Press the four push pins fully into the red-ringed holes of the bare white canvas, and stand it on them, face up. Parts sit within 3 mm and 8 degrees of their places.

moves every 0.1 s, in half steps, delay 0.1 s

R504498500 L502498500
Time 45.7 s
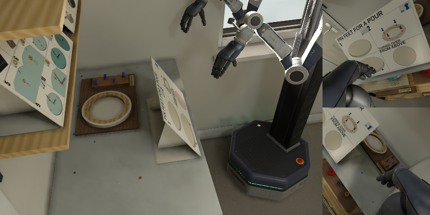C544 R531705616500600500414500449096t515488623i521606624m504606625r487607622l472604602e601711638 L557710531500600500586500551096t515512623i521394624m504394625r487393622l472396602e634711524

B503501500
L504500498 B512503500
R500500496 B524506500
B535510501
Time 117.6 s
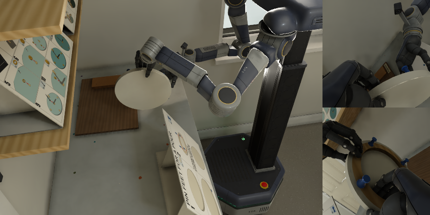C544 R493719518502507400400497498029t514525624i521569625m504567625r488569622l472587610e591727596 L473696513475597508503509400013t515470625i522442626m504442625r487442622l472443610e541673440

Lt505457477i496523489r501506497l501504499
hold
Lt505458478
R501498502498500501500t499520494i500488497m500493497r500497499 Lt505458478l502504499
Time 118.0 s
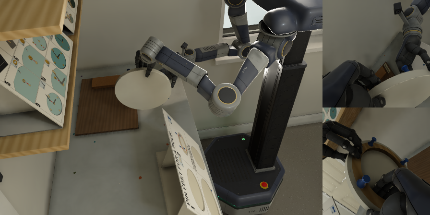C544 R493719518502507400400497498029t514525624i521569625m504567625r488569622l472587610e591727596 L473696513476597508503509400012t516469624i524442626m505442625r488442622l472443610e541673440

Rt500499500i500499500m500499500r500499500l500501500
R501498504t500499500i500502500m500502500r500502500
Rt500498500i500503500m500503500r500503500l500503499
R503498503t500498500i500504500m500504500r500505500l500504499
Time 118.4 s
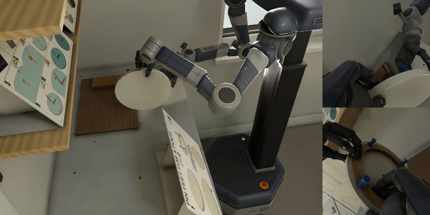C544 R492719518502507400400497498033t514521624i521570625m504568625r488570622l472588610e591727596 L473696513476597508503509400012t516468624i524442626m505442625r488443621l472444610e541673440

R504498505t500493500i500508500m500508500r500509500l500508497
R502498518t501486500i500515500m500516500r500513500l500512495 Li496525488r500505498l502503499
R502496542t501489500i500511500m500518500r500512499
R501494563503500501500m500510500l500505498
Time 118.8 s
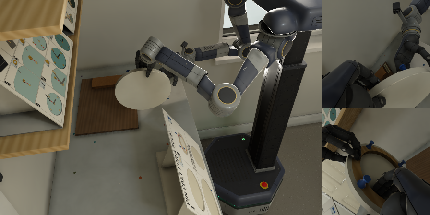C544 R493719521502507400400497498055t514512624i521583625m504581625r488581622l472598606e592726595 L473696513476597508503509400011t517468624i522441626m505442625r488444621l473446609e541673440

R502492578507498502500m500501500l499500500
R501488582515494505500l500497501 L499500504494504502500
R500484578522490509500l500496502 L493504509482514504500t503459478i499527487l499500500
R499482570527486512500l501496502 L488510513476522504500
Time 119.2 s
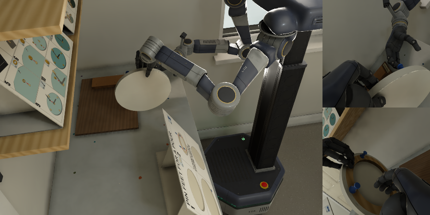C544 R492717538504515401400494496063t515508624i521585625m504586625r488586621l472598605e594726592 L473696513475597506500506400011t517468624i520440626m505442625r487445621l474447609e541672440

R499482562529486511500l500496502 L484512516474524505500
R498482556531488510500l500494502 L486512515473524507500
R502484552531488510500l500494502 L488510515473524507500
R503484552530486513500l500495501 L490510514472524506500
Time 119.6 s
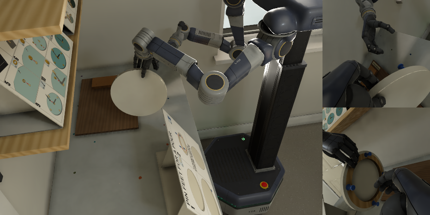C544 R492714551510537408402488484063t515508624i521585625m504586625r488586621l472592608e585728594 L469699516471595491482486403011t517468624i521440626m505442625r487444621l473446609e533666447

R501482551530486513500l500497501 L488510513472524506500e470466540
R501482551529488511500 L488512515472524506500
R501484551529488511500 L488514515473524507500
R502484548529488511500 L488514513473524507500
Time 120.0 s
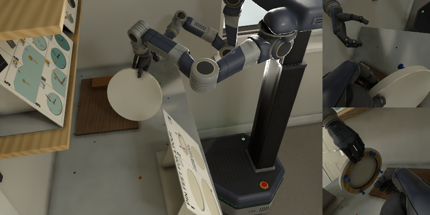C544 R492712563514558420405484472063t515508624i521585625m504585625r488586621l472588609e574728598 L465702518465591477466465413011t517468624i521440626m505442625r487444621l473446609e526659456

R503484544527488512500 L488514513473524507500
R503490533520492508500 L488516513474526509500
R503494514 L488518513476526511500
R503498501503498501500 L489520510477526512500t502459479
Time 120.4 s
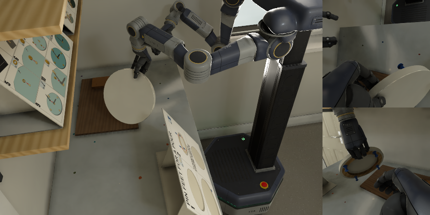C544 R492710572515572432409484463063t515508624i521585625m504585625r488586621l472588609e565727602 L461706521455583467453447430011t517468624i521440626m505442625r487444621l473446609e522656465

L489522510477526514500
L489524510480526516500e492496524
R502498499 L487526511483528517500e495498517
L487526511483528517500
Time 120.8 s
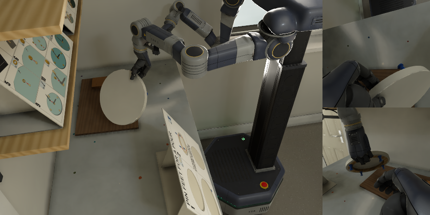C544 R492710572515572432409484462063t515508624i521585625m504585625r488586621l472588609e564728602 L457711523440572465447432450011t516468624i521441626m505442625r487444621l473446609e519655471

L489528510483528519500
L488532508486528520500
L488532508490528520500
L488532508490530520500
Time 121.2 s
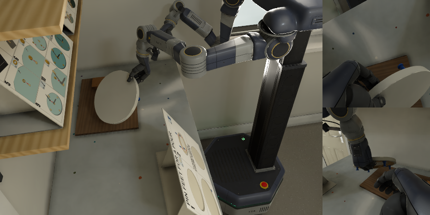C544 R492710572515572432409484462063t515508624i521585625m504585625r488586621l472588609e564727602 L453718526424559472448420470011t516468624i521441626m505442625r487444621l473446609e519657473

L487534507493530522500t502459479r501503499l501501499
L485536505495530523500
L487536505495530523500e505516485
L487536507495530523500e506516487
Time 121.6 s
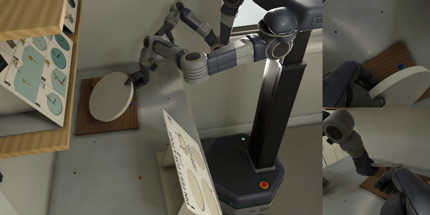C544 R492710572515572432409484462063t515508624i521585625m504585625r488586621l472588609e564727602 L449726528412545488456411486011t516468624i521441626m505442624r488444621l473447608e520661471

L486536507495528523500e508520487
L486536507497530522500e507524489
L485536505497530522500
L484536503496528525500
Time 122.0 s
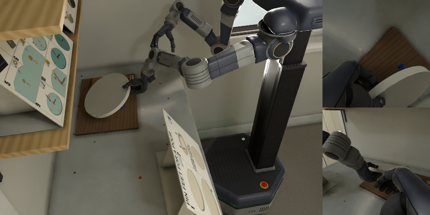C544 R492710572515572432409484462063t515508624i521585625m504585625r488586621l472588609e564727602 L445734531405530508470405497011t516468624i521441626m505442624r488444621l473447608e521665468

L485534505497528522500m500509497l500499500
L491526505497522516500
hold
hold
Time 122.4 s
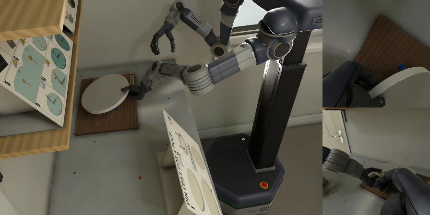C544 R492710572515572432409484462063t515508624i521585625m504585625r488586621l472588609e564727602 L442740532405518524482402504012t515468624i521441626m504442625r488444621l473446608e523671466

hold
hold
L502498499501500502500
hold
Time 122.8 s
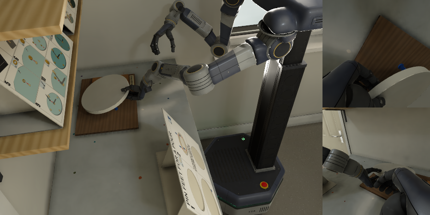C544 R492710572515572432409484462063t515508624i521585625m504585625r488586621l472588609e564727602 L442740532405518524482402504012t515468624i521441626m504442625r488444621l473445608e523671466

R503498497
hold
hold
hold
L501510496
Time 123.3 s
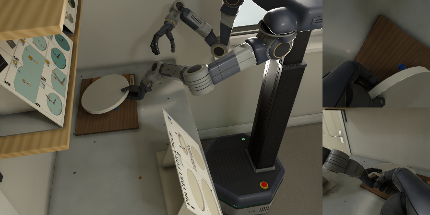C544 R492710572515572432409484462063t515508624i521585625m504585625r488586621l472588609e564727602 L442740532405518524483402504012t515468624i521441626m504442625r488444621l473445608e523671466

L499522492
L499526492
L499524492500500500500
L500524494499500496500
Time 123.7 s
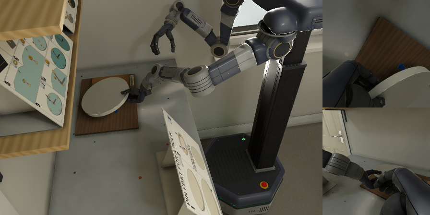C544 R492710572515572432409484462063t515508624i521585625m504585625r488586621l472588609e564727602 L441744531405518524483402504012t515468624i521441626m504442625r488444621l473445608e524674467

L501524496497500492500
L501524497498500488500
L501522497497500486500
L501522497497500484500
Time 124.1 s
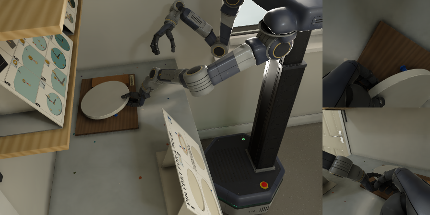C544 R492710572515572432409484462063t515508624i521585625m504585625r488586621l472588609e564727602 L441750530406524524477403506012t514468624i521441626m504442625r488442622l473443609e523675469

L501522497496498482500e490494527
L499522498496498482500e492496526
L499520498497500484500t506460480i498525488m500511494r501508497l502506498e495502523
L501516497497500484500
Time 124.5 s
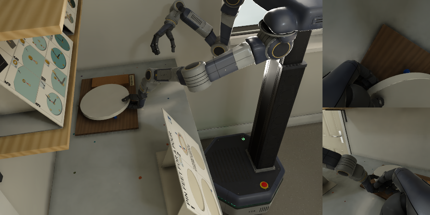C544 R492710572515572432409484462063t515508624i521585625m504585625r488586621l472588609e564727602 L441755530409534523467406509012t513467624i521441626m504440627r487439623l472441609e522674474

L504512499497498486500
L504510501499498490500i497526487m501513493r501511496l502505498
hold
hold
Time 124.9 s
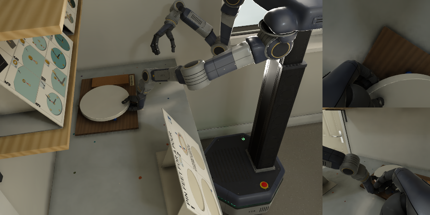C544 R492710572515572432409484462063t515508624i521585625m504585625r488586621l472588609e564727602 L440758530411541522461409511012t513468624i522440626m504440627r488439623l473440609e521674477

hold
L504500499t503479493i499514495m500507497r501506498l501502499
L504498499502500493500t501500500i501500500m500501500r501500500l501500500
Lt500501500i500499500m500499500r500499500l500498500
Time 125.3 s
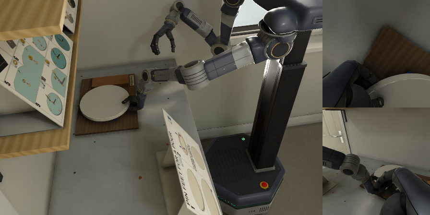C544 R492710572515572432409484462063t515508624i521585625m504585625r488586621l472588609e564727602 L440758530411541522461409511013t512468624i521440626m504439627r488438624l472440609e521675477

L506498498t500502500i500498500m500497500r500497499l500497500
Lt500503499i500497499m500496499r500497499l500496500
L510496499t501506500i500493499m500492499r500491499l500491500
L523496494t502506500i500493499m500495499r500494499
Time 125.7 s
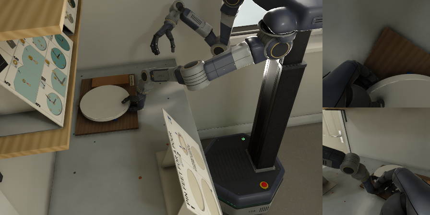C544 R492710572515572432409484462063t515508624i521585625m504585625r488586621l472588609e564727602 L441758530412543522458410510021t512472624i521436626m504435627r488434623l473436609e521675477

L536498489t502502501i500496500r500498499
L542498487i499500500m500500499
L543496489m500501499
L545486488r500501500e503478471
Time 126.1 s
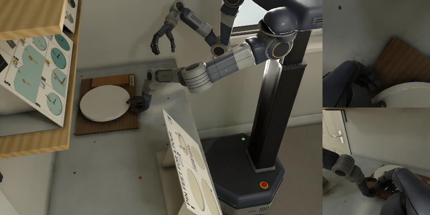C544 R492710572515572432409484462063t515508624i521585625m504585625r488586621l472588609e564727602 L449758528413543522458410510029t514475624i521431626m504431626r488430622l472429609e522673471

L547472488i500501500e503472467
L540452488
L535440490
L529440492
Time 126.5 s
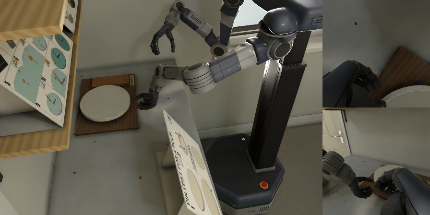C544 R492710572515572432409484462063t515508624i521585625m504585625r488586621l472588609e564728602 L457750526412543522458410510028t514475624i521432626m504432625r488431622l472429609e524668463

L523450494
R502500499 L514470497
hold
hold
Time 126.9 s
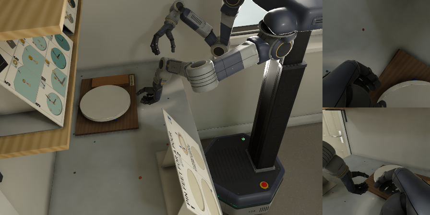C544 R492710572515572432409484462063t515508624i521585625m504585625r488586621l472588609e564728602 L462742525413543522458410510028t514475624i521432625m504432625r488431622l472429609e525661458

hold
L504482494504488501500t501504500i500496500m500496500r500496500l500496500
L506464487511476500500t501508500i500491500m500491500r500491500l500491500
L507454483517470500500t500508500
L509452482516468498500
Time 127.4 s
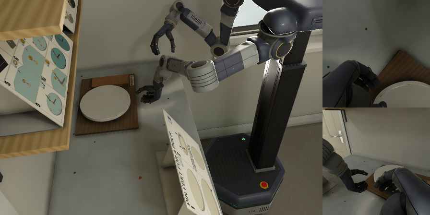C544 R492710572515572432409484462063t515508624i521585625m504585625r488586621l472588609e564728602 L462738523411542516458410503035t515478625i521428626m504428625r488427622l472425609e526660457

L509452482516466498500t500502500e509480482
L507452483517466500500e509486484
Re502498506 L507452483517466500500e509490484
L507454483517468500500e509488484
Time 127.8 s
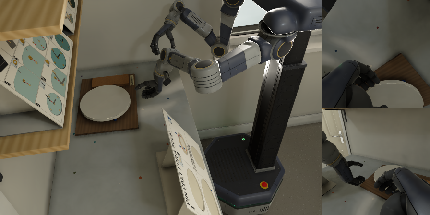C544 R492710572515572432409484462063t515508624i521585625m504585625r488586621l472588609e565727602 L463727519409542498459411480045t515483625i521423626m504423625r488422622l472421609e528657452

L507452483515468499500
L506452481515466499500
L506452481517466500500
L506454481517468500500
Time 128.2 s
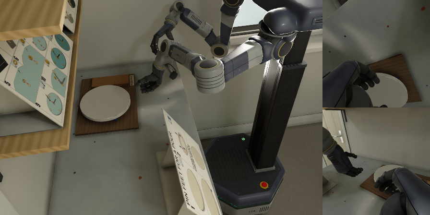C544 R492710572515572432409484462063t515508624i521585625m504585625r488586621l472588609e565727603 L464717514412544481466415460045t515483625i521423626m504423625r488422622l472421609e530654449

L508454480516468498500
L509456478516466498500
L508458474515466501500
L507460472515468501500e511486488
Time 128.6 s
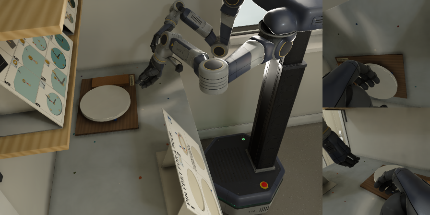C544 R492710572515572432409484462063t515508624i521585625m504585625r488586621l472588609e565727603 L466707509419548465478422442045t515483625i521423626m504423625r488422622l472421609e533652446

Re500498500 L508462469516468498500e514486485
L510464469516466498500e514492485
L511468466517466500500e516494484
L510468462515468501500
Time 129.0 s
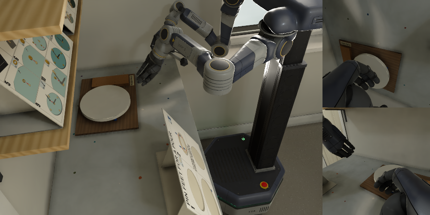C544 R492710572515572432409484462063t515508624i521585625m504585625r488586621l472588609e565727603 L468700502430553453494430429045t515483625i521423626m504423625r488422622l472421609e536650442

L511472458516468498500
L513474457516466498500
L514474455515466501500
L514476455515468499500
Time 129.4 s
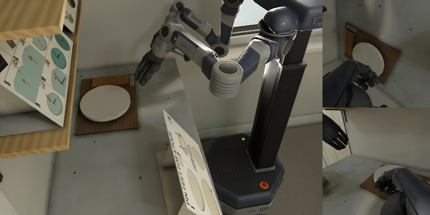C544 R492710572515572432409484462063t515508624i521585625m504585625r488586621l472588609e565727603 L471694493443560444513439422045t515483625i521423626m504423625r488422622l472421609e541649437

L513476453516468498500e528494477
L512476451516466498500
L515476452517466500500
L515478452517466500500
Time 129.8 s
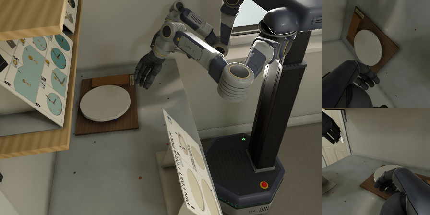C544 R492710572515572432409484462063t515508624i521585625m504585625r488586621l472588609e565727603 L474689482459568439533449420045t515483625i521423626m504423625r488422622l472421609e547648432

L515480452516468498500
L512480451515468499500
L512484451515466499500e526498484
L514488450516466498500e530500483
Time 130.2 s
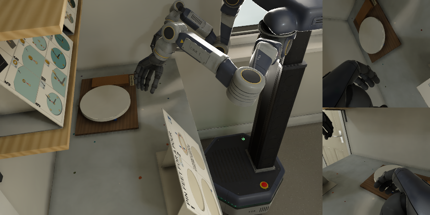C544 R492710572515572432409484462063t515508624i521585625m504585625r488586621l472588609e565727603 L477685471474576440553459426045t515483625i521423626m504423625r488422622l472421609e554649428

L514490450516468498500e532504482
L514492450516468498500
L515496448516466498500
L515500448515466501500
